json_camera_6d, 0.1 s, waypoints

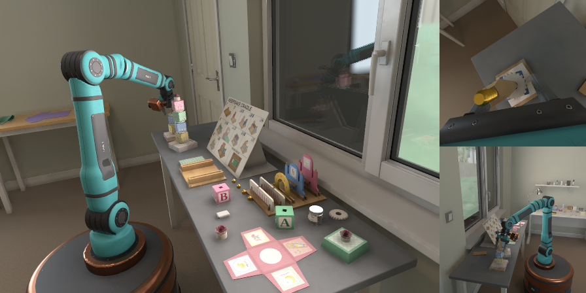R -288 -204 1721, 7 63 77, 100 -7 -3, 74. Base. Camera 553, -7 -93 -35
{"arm": {"position": [-0.288, -0.204, 1.721], "rotation": [-0.035, -0.770, 0.637, 0.997, -0.069, -0.029], "gripper": 0.074}, "base": [0.000, 0.000, 0.000]}

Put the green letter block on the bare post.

{"arm": {"position": [-0.290, -0.219, 1.704], "rotation": [-0.038, -0.771, 0.636, 0.997, -0.067, -0.022], "gripper": 0.074}, "base": [0.000, 0.000, 0.000]}
